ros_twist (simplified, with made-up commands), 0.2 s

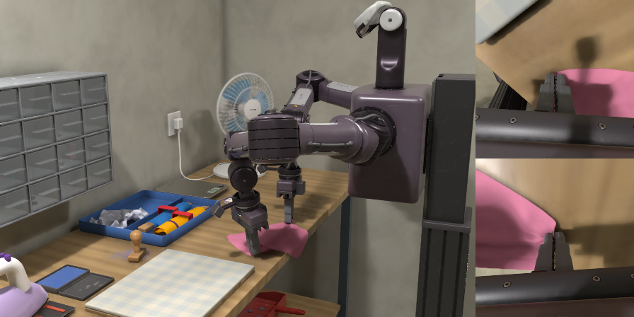R 326 -18 841, -2 8 -100, 5 -100 -8, 2. L 336 232 841, -8 -17 -98, 78 -63 5, 2. Base. Camera -156 1450 1405, 39 -89 -24, -92 -40 -1

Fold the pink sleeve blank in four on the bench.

right_twist: {linear: {x: -0.049, y: -0.013, z: 0.002}, angular: {x: -0.01, y: 0.02, z: -0.15}}
right_gripper: {position: 0.000}
left_twist: {linear: {x: -0.008, y: -0.012, z: 0.000}, angular: {x: 0.01, y: 0.00, z: -0.15}}
left_gripper: {position: 0.003}
cmd_vel: {linear: {x: 0.000, y: 0.000}, angular: {z: 0.00}}
